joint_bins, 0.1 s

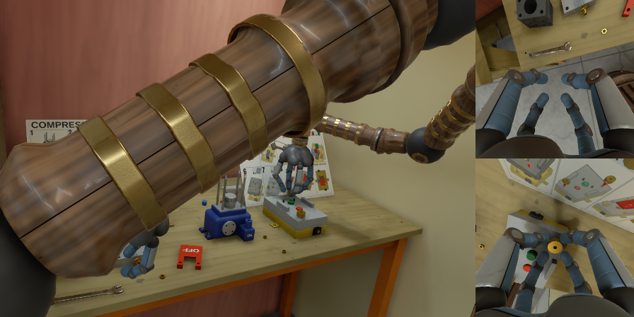R joints 57 47 -73 78 44 -93 138, 714 -441 100, 1 0 -100, -58 -81 -1, 39, tips 0 -29 178, 28 -1 178, 0 30 178, -30 0 178. L joints 87 63 -119 132 -152 79 -19, 531 347 164, 40 9 -91, 27 -96 2, 43, tips 0 31 178, 31 0 179, 0 -31 179, -31 0 179. Torso joints 618. Camera -85 634 601, 69 -66 -29, -66 -74 11

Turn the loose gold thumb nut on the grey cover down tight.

128 128 128 128 128 128 128 54 128 128 128 128 128 128 128 128 128 128 128 128 128 128 128 128 128 128 128 56 128 128 128 128 128 128 128 128 128 128 128 128 128
